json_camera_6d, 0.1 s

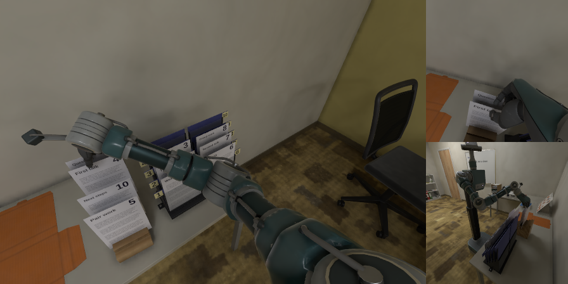R -368 55 595, -30 74 60, -38 -67 64, 4, tips 15 33 124, 16 61 125, 6 44 74, -10 40 66, -22 39 59. Base. Camera 770, 0 -73 -69
{"arm": {"position": [-0.368, 0.055, 0.595], "rotation": [-0.874, 0.034, -0.485, -0.379, -0.671, 0.637], "gripper": 0.004, "thumb": [0.015, 0.033, 0.124], "index": [0.016, 0.061, 0.125], "middle": [0.006, 0.044, 0.074], "ring": [-0.010, 0.040, 0.066], "little": [-0.022, 0.039, 0.059]}, "base": [0.000, 0.000, 0.000]}

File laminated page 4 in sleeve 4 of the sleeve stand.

{"arm": {"position": [-0.367, 0.065, 0.604], "rotation": [-0.875, 0.032, -0.483, -0.377, -0.672, 0.638], "gripper": 0.004, "thumb": [0.015, 0.033, 0.125], "index": [0.015, 0.061, 0.125], "middle": [0.006, 0.044, 0.075], "ring": [-0.010, 0.040, 0.065], "little": [-0.021, 0.039, 0.059]}, "base": [0.000, 0.000, 0.000]}
